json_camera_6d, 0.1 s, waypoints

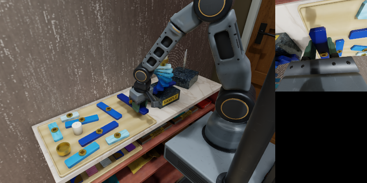R 8 68 848, -9 78 62, -74 36 -57, 35. Base. Camera 581, -1 -85 -53
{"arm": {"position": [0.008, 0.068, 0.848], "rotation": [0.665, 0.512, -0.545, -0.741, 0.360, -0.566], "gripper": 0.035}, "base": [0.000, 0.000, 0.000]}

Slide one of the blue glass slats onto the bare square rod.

{"arm": {"position": [0.026, -0.055, 0.823], "rotation": [0.548, 0.563, -0.618, -0.832, 0.296, -0.469], "gripper": 0.000}, "base": [0.000, 0.000, 0.000]}
